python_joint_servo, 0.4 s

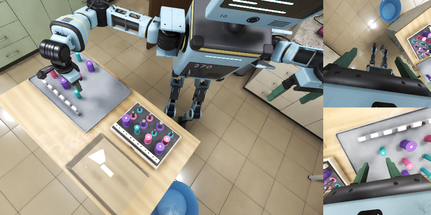R joints 107 111 -79 99 93 -95 27, 258 -662 1018, 1 0 -100, -62 -79 -1, 50. L joints 144 28 -77 91 -59 115 -107, 412 129 1285, 0 0 -100, 0 -100 0, 110. Torso joints 445. Base. Camera 695 -343 1692, -46 11 -88, -1 99 13
right.servo_j([1.869, 1.930, -1.382, 1.729, 1.623, -1.666, 0.472])
right.gripper.move(0.050)
left.servo_j([2.511, 0.485, -1.344, 1.582, -1.024, 2.010, -1.861])
left.gripper.move(0.110)
torso.move(0.445)
base.move(0.000, 0.000, 0.000)

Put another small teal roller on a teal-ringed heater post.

right.servo_j([1.836, 1.947, -1.515, 1.675, 1.607, -1.505, 0.395])
left.servo_j([2.508, 0.486, -1.345, 1.585, -1.025, 2.008, -1.862])
torso.move(0.446)
